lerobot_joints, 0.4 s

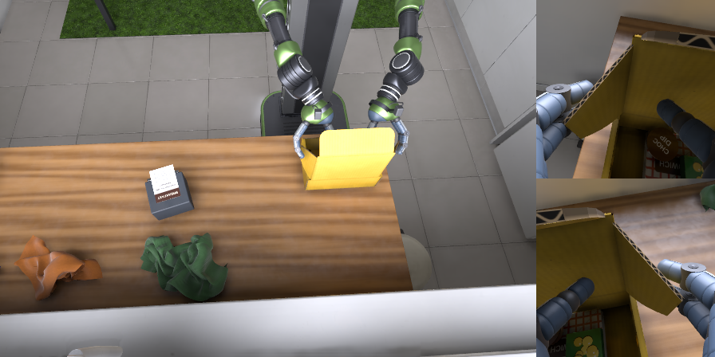R joints -13 -15 102 46 -34 62, 540 -111 182, 81 -10 -57, -12 -99 0, 56, tips 0 -37 145, 12 36 146, -12 36 146. L joints -14 -15 101 46 -34 61, 542 100 183, 81 7 -58, 9 -100 0, 56, tips 0 37 145, 12 -36 147, -12 -38 147. Torso joints 761. Base. Camera 987 -281 1040, -40 3 -92, 6 100 1
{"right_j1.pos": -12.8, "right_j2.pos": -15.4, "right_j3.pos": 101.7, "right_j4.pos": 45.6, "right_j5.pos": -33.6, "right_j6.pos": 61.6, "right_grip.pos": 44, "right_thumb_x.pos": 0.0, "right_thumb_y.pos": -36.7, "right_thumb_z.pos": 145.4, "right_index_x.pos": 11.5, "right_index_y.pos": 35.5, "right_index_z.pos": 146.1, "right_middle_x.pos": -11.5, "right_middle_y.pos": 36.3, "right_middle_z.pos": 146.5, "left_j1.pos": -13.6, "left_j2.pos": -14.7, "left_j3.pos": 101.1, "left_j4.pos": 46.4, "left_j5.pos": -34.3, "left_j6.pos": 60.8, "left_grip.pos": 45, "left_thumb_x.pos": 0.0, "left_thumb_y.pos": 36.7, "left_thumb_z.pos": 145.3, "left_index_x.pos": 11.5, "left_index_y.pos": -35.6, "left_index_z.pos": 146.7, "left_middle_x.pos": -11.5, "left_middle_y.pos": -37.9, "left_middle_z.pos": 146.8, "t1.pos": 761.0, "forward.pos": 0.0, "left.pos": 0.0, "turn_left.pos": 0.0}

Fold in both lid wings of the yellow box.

{"right_j1.pos": -11.0, "right_j2.pos": -16.7, "right_j3.pos": 102.0, "right_j4.pos": 51.4, "right_j5.pos": -37.6, "right_j6.pos": 53.8, "right_grip.pos": 24, "right_thumb_x.pos": 0.0, "right_thumb_y.pos": -16.1, "right_thumb_z.pos": 145.4, "right_index_x.pos": 11.5, "right_index_y.pos": 23.4, "right_index_z.pos": 147.2, "right_middle_x.pos": -11.5, "right_middle_y.pos": 36.3, "right_middle_z.pos": 147.5, "left_j1.pos": -12.1, "left_j2.pos": -16.2, "left_j3.pos": 101.7, "left_j4.pos": 51.6, "left_j5.pos": -37.8, "left_j6.pos": 54.0, "left_grip.pos": 26, "left_thumb_x.pos": 0.0, "left_thumb_y.pos": 16.0, "left_thumb_z.pos": 145.3, "left_index_x.pos": 11.5, "left_index_y.pos": -28.5, "left_index_z.pos": 146.0, "left_middle_x.pos": -11.5, "left_middle_y.pos": -38.8, "left_middle_z.pos": 146.7, "t1.pos": 761.0, "forward.pos": 0.0, "left.pos": 0.0, "turn_left.pos": 0.0}
